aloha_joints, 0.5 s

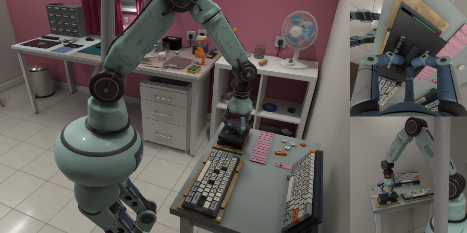R joints -6 28 109 -3 36 32, 455 48 58, 0 -1 -100, 92 -40 1, 15, tips 0 -19 132, 11 9 131, -10 9 131. Torso joints 286. Base. Camera 224 -928 675, -1 87 -50, 100 2 0
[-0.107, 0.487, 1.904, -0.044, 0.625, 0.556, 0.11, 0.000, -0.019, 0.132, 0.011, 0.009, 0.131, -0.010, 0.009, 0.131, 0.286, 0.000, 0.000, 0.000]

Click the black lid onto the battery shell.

[-0.132, 0.496, 1.906, -0.035, 0.613, 0.574, 0.00, 0.000, -0.013, 0.129, 0.007, 0.004, 0.127, -0.006, 0.004, 0.127, 0.286, 0.000, 0.000, 0.000]
